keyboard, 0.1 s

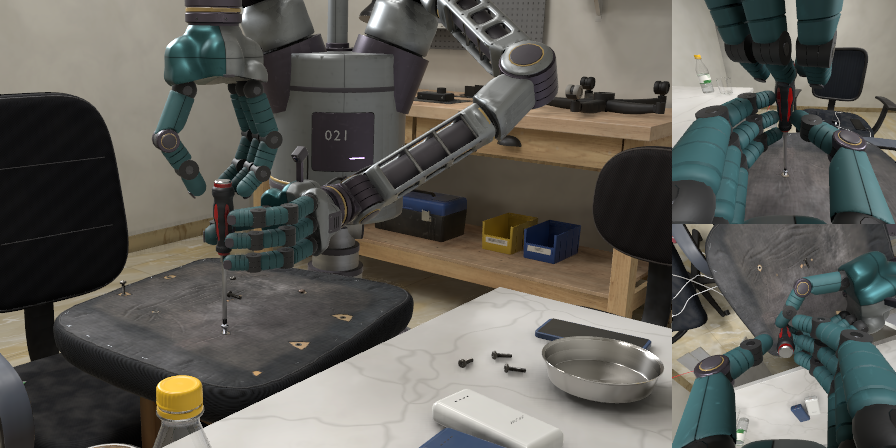R -181 243 1241, 0 100 -1, 90 0 44, 40, tips 0 -34 231, 37 26 234, 0 34 234, -37 31 234. L -163 337 1238, -60 1 -80, -80 0 60, 18, tips 0 26 232, 37 -26 234, 0 -20 235, -37 -15 234. Camera 461, 0 25 97, 100 -1 0

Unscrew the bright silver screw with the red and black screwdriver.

R> d3 e11 x3 middle 0 -2 0 L> x15
